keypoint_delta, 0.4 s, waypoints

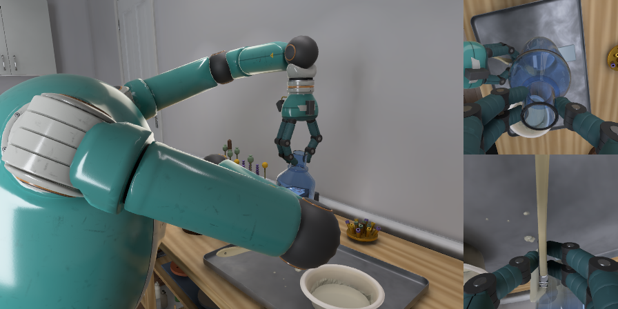R 88 368 717, 56 82 16, -21 -5 98, 1, tips 0 -8 145, 12 11 146, -12 10 146. L 154 167 742, 0 100 0, 91 0 42, 26, tips 0 22 146, 12 -20 146, -12 -21 146. Base. Camera 447, -1 21 98, 100 3 0

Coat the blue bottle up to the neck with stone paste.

R494500519502499487507499479t500527483i500474485m500477488 L499499500468499509535499487t500469485i500524490m500524490 B500500500
